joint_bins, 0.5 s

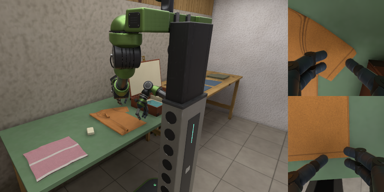R joints -12 -25 134 39 -97 111, 289 -107 56, 1 0 -100, 1 -100 0, 27, tips 0 -23 146, 12 22 147, -12 21 147. L joints -33 41 53 34 -72 118, 600 -184 59, 0 0 -100, 0 -100 0, 32, tips 0 25 146, 12 -24 147, -12 -24 147. Torso joints 620. Base. Camera -518 743 665, 64 -69 -35, -73 -68 2

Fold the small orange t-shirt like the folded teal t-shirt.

129 125 115 125 139 117 54 128 128 128 128 128 128 128 128 128 126 136 99 131 147 119 64 128 128 128 128 128 128 128 128 128 128 128 128 128
